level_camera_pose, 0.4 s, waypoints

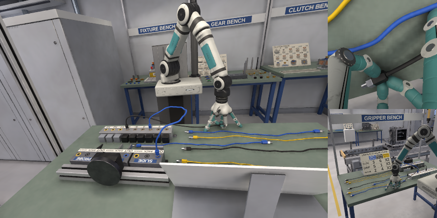R 274 468 735, 0 100 -1, -8 1 100, 15, tips 0 -18 131, 99 -32 141, 8 12 132, -8 12 132, -99 -32 140. Base. Camera 473, -4 41 91, 99 11 0
R568617434500600499492501600015t500500500i500500500m500500500r500500500l500500500 B500500500

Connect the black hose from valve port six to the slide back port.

R568618434500600500492500600033t500492502i511497491m506507500r494508500l485496488
